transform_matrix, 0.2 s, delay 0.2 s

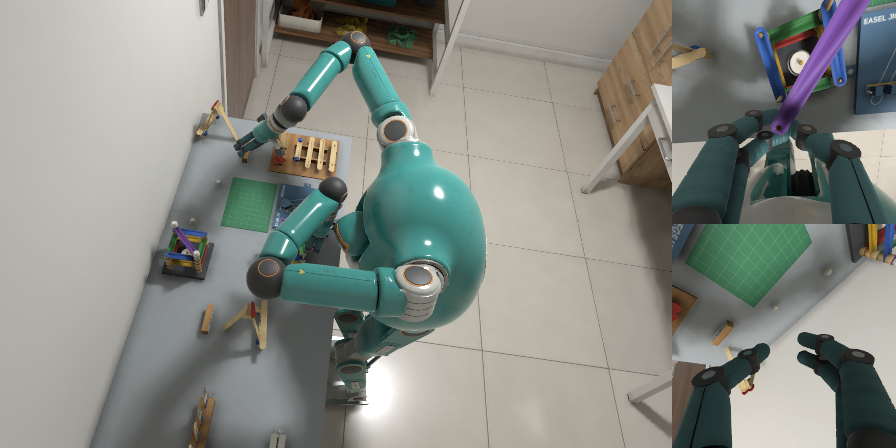R 454 -305 210, 54 -8 -84, 64 69 34, 30, tips 0 -24 145, 12 23 146, -12 22 146. L 241 -22 143, 10 8 -99, -28 -95 -11, 0, tips 0 9 143, 12 -12 146, -12 -1 144. Base. Camera 362 792 1421, -12 -57 -81, -99 1 14
right matrix: -0.548 0.637 0.542 0.454 0.718 0.690 -0.084 -0.305 -0.428 0.344 -0.836 0.210; gripper: 0.030; thumb: 0.000 -0.024 0.145; index: 0.012 0.023 0.146; middle: -0.012 0.022 0.146
left matrix: 0.955 -0.279 0.099 0.241 -0.288 -0.954 0.084 -0.022 0.071 -0.109 -0.992 0.143; gripper: 0.000; thumb: 0.000 0.009 0.143; index: 0.012 -0.012 0.146; middle: -0.012 -0.001 0.144
base: 0.000 0.000 0.000

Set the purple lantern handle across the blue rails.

right matrix: -0.548 0.637 0.542 0.454 0.719 0.690 -0.084 -0.306 -0.428 0.344 -0.836 0.210; index: 0.012 0.024 0.146; middle: -0.012 0.023 0.146
left matrix: 0.955 -0.279 0.099 0.249 -0.288 -0.954 0.084 -0.022 0.071 -0.108 -0.992 0.140; thumb: 0.000 -0.011 0.132; index: 0.012 0.016 0.130; middle: -0.012 0.000 0.144
